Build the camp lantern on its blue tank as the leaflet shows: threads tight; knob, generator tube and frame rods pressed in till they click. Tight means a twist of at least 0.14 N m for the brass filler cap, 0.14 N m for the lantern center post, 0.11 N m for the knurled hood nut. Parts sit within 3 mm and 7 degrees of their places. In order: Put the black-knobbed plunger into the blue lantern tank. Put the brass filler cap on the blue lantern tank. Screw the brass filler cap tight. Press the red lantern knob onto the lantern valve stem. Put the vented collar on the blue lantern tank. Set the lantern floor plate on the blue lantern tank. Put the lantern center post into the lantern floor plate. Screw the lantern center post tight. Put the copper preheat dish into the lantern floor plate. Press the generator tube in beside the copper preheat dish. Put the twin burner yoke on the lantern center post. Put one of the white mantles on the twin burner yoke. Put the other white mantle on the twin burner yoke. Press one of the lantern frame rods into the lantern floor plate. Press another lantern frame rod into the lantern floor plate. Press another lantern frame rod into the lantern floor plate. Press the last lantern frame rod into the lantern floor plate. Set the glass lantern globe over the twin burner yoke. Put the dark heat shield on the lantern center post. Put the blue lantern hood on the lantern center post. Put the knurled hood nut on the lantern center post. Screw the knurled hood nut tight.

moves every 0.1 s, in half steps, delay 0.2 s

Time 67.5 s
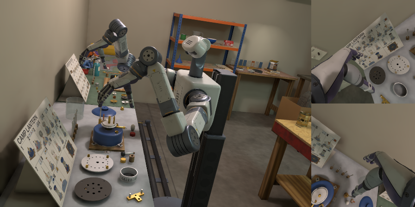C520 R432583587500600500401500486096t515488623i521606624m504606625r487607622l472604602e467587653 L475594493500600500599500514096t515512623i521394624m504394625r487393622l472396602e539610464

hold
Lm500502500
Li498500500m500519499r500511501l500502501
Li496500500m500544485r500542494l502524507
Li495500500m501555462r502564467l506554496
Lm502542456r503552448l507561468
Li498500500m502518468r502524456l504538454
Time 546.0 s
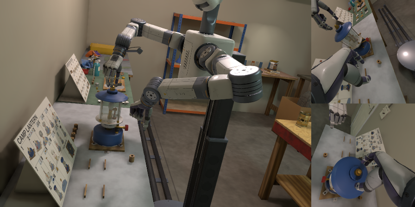C520 R460597582498600496473495404069t514505624i524589625m507588625r490540566l479539560e478537689 L502622513500600500540501408027t515482625i515424625m506457574r490460566l479461560e576548451

R500482631473490506500e615538629
R500484626473488506500e618538607
R497484621473488506500e620536589
R497486617473488504500
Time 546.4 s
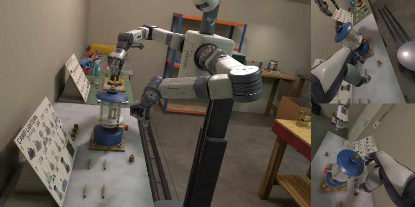C520 R460592608495597476482475405071t514504624i524590625m507589625r490540566l479539560e501545716 L502621514500600500540500408027t515482625i515424625m506457574r490460566l479461560e576548451

R497490602477490501500
R497490577483492501500
R499494548489496501500
R498498518
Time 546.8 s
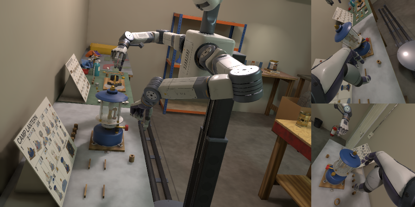C520 R459589629494591460489459409071t514504624i524590625m507589625r490540566l479539560e520549726 L502621513500600500540500408027t515482625i515424625m506457574r490460566l479461560e576547451

hold
R499500497
hold
hold
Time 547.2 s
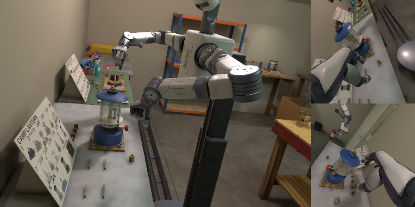C520 R459589631495591458489458410071t514504624i524590625m507589625r490540566l479539560e522549727 L502621513500600500540500408027t515482625i515424625m506457574r490460566l479461560e576548451

hold
hold
hold
hold
hold
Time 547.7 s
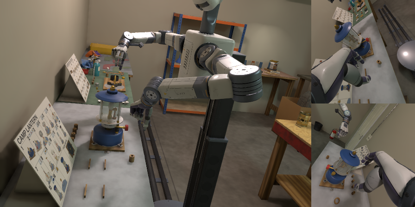C520 R459589631495591458489458410071t514504624i524590625m507589625r490540566l479539560e522549727 L502621513500600500540500408027t515482625i515424625m506457574r490460566l479461560e576548451

hold
hold
hold
hold
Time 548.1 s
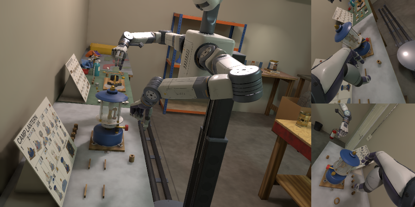C520 R459589631495591458489458410071t514504624i524590625m507589625r490540566l479539560e522549727 L502621513500600500540500408027t515482625i515424625m506457574r490460566l479461560e576548451

hold
hold
hold
hold
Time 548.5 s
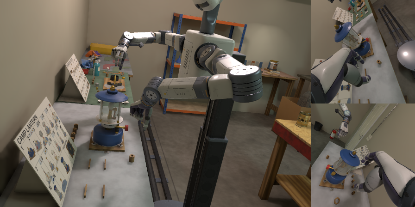C520 R459589631495591458489458410071t514504624i524590625m507589625r490540566l479539560e522549727 L502621513500600500540500408027t515482625i515424625m506457574r490460566l479461560e576548451

done
